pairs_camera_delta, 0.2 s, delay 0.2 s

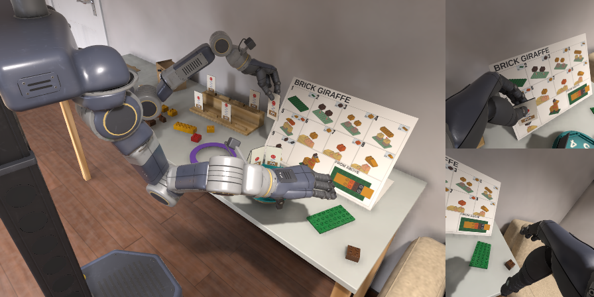R 185 108 735, 40 56 72, 89 -43 -16, 96, tips 15 -12 123, 21 106 124, 4 106 125, -13 107 122, -28 104 102. L 165 -172 1035, 35 92 17, -81 39 -44, 0, tips 15 -40 124, 23 -53 125, 8 -52 126, -10 -42 56, -22 -42 51. Camera 710, 1 -82 -58

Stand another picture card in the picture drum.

R: position x=+0 y=+0 z=+0 | L: position x=+31 y=+58 z=-75 rotation rx=-1.2 ry=+3.8 rz=+1.9 thumb thumb_x=+1 thumb_y=-17 thumb_z=-7 index index_x=-1 index_y=+7 index_z=-3 middle middle_x=-2 middle_y=+8 middle_z=-4 ring ring_x=+0 ring_y=+0 ring_z=+1 little little_x=+0 little_y=+0 little_z=+0
